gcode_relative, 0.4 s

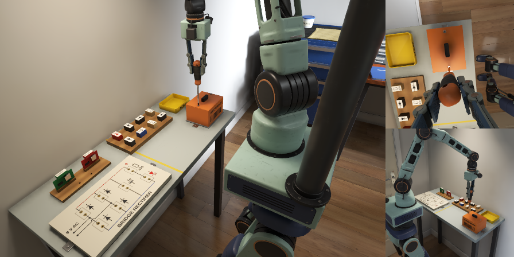R 423 -248 266, -1 -1 -100, -99 -15 1, 33. Base. Camera -75 551 655, 45 -67 -59, -85 -53 -4

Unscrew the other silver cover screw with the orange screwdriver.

G91 G1 X-0.1 Y0.0 Z0.1 A-0.1 B0.5 C44.9 S23.8
